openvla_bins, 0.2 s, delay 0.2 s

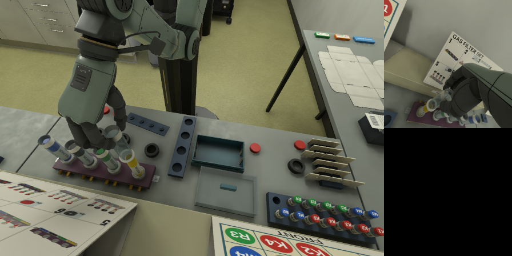R -180 13 400, -2 57 82, -43 73 -52, 27, tips 20 32 148, 31 78 150, 8 78 149, -14 51 67. Base. Camera 622, 2 -57 -82

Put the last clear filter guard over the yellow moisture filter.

128 135 138 128 127 129 27 128 128 128 128 128 128 128 128 128 128 128 128 128 128 128
